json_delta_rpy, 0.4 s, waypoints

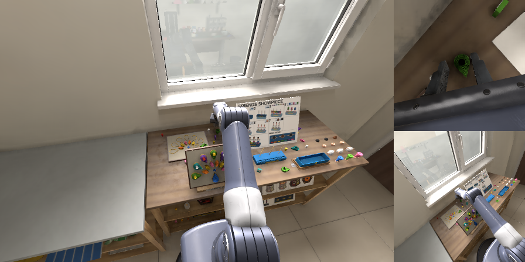R 762 -146 49, 31 -15 -94, -45 -89 0, 40. Base. Camera 22 139 785, 69 -12 -71, -17 -98 0

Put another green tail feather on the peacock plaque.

{"arm": {"position": {"x": -0.5, "y": -0.2, "z": -29.1}, "rotation": {"roll": -0.2, "pitch": -0.1, "yaw": -0.1}}, "base": {"forward": 0.0, "left": -0.1, "turn_left": 0.0}}
